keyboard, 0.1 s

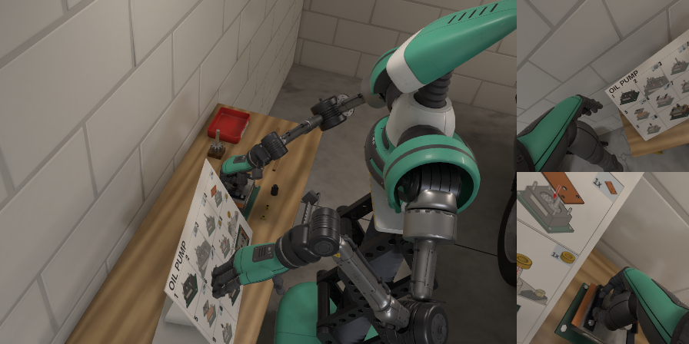R 30 1044 1067, 0 100 0, -96 0 26, 9, tips 15 29 124, 15 63 126, 6 44 74, -10 40 66, -21 39 60. L 68 790 554, 0 100 0, 100 0 -9, 96, tips 15 12 123, 21 -106 124, 4 -106 125, -13 -107 122, -28 -104 102. Base. Camera 1132, 7 67 74, 99 -11 0

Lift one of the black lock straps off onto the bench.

R> x2 thumb 0 5 -1 little 0 0 -1
